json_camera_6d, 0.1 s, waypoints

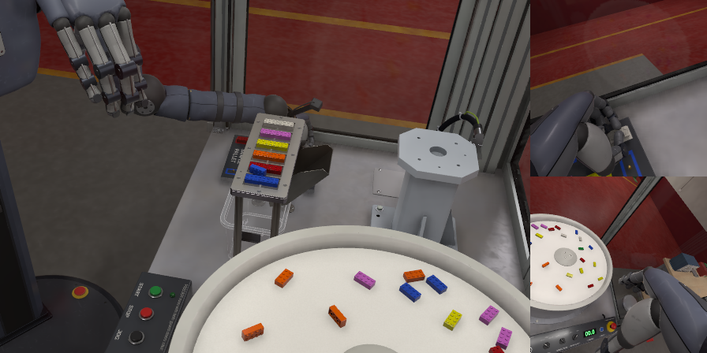R -172 -109 665, -6 78 62, 68 49 -55, 96, tips 15 -12 123, 21 106 124, 4 106 125, -13 107 122, -28 104 102. L 125 -78 1678, 38 77 52, -17 61 -78, 0, tips 18 -38 106, 19 -56 107, 7 -44 74, -10 -40 67, -22 -39 60. Base. Camera 1721, 6 -78 -62
{"right": {"position": [-0.172, -0.109, 0.665], "rotation": [0.733, -0.391, 0.557, 0.678, 0.488, -0.550], "gripper": 0.096, "thumb": [0.015, -0.012, 0.123], "index": [0.021, 0.106, 0.124], "middle": [0.004, 0.106, 0.125], "ring": [-0.013, 0.107, 0.122], "little": [-0.028, 0.104, 0.102]}, "left": {"position": [0.125, -0.078, 1.678], "rotation": [0.908, -0.208, -0.363, -0.171, 0.608, -0.776], "gripper": 0.000, "thumb": [0.018, -0.038, 0.106], "index": [0.019, -0.056, 0.107], "middle": [0.007, -0.044, 0.074], "ring": [-0.010, -0.040, 0.067], "little": [-0.022, -0.039, 0.060]}, "base": [0.000, 0.000, 0.000]}

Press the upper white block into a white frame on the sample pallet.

{"right": {"position": [-0.172, -0.109, 0.666], "rotation": [0.733, -0.391, 0.556, 0.678, 0.488, -0.550], "gripper": 0.096, "thumb": [0.015, -0.012, 0.123], "index": [0.021, 0.106, 0.124], "middle": [0.004, 0.106, 0.125], "ring": [-0.013, 0.107, 0.122], "little": [-0.028, 0.104, 0.102]}, "left": {"position": [0.125, -0.075, 1.680], "rotation": [0.908, -0.208, -0.363, -0.171, 0.608, -0.775], "gripper": 0.000, "thumb": [0.018, -0.038, 0.106], "index": [0.019, -0.056, 0.108], "middle": [0.007, -0.044, 0.074], "ring": [-0.010, -0.040, 0.067], "little": [-0.021, -0.039, 0.060]}, "base": [0.000, 0.000, 0.000]}
